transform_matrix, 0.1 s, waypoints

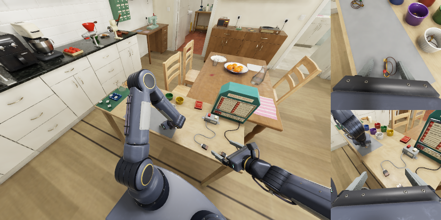R 393 -65 969, 43 68 -59, 86 -50 6, 110. L 433 326 818, 18 58 -80, 95 -30 0, 69. Camera 37 45 1515, 55 38 -74, 57 -82 0
right matrix: 0.257 0.865 0.431 0.393 0.539 -0.499 0.679 -0.065 0.802 0.058 -0.594 0.969; gripper: 0.110
left matrix: 0.241 0.953 0.183 0.433 0.759 -0.302 0.576 0.326 0.605 0.000 -0.796 0.818; gripper: 0.069

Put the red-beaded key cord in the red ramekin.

right matrix: 0.256 0.865 0.432 0.393 0.539 -0.499 0.679 -0.065 0.803 0.059 -0.594 0.969
left matrix: 0.243 0.952 0.184 0.434 0.759 -0.305 0.575 0.326 0.603 0.000 -0.797 0.816; gripper: 0.000
